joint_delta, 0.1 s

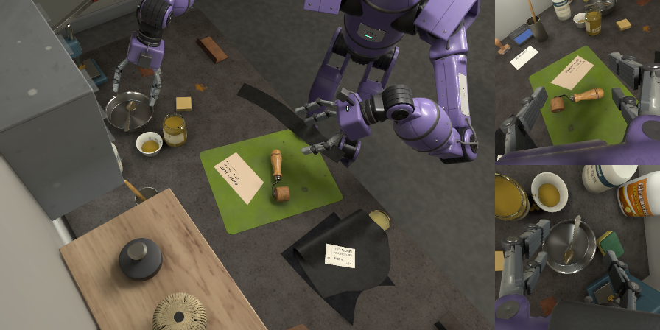R joints 45 94 -6 86 79 -77 -18, 625 -570 156, 41 -16 -90, 37 -87 33, 92. L joints 77 43 -20 115 -105 78 0, 586 -63 207, 28 -74 -61, -93 -37 1, 100. Torso joints 420. Camera 1301 -9 1148, -50 -14 -85, -39 92 8

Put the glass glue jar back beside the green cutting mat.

R419551562548519523536512 L502500500501500501502500
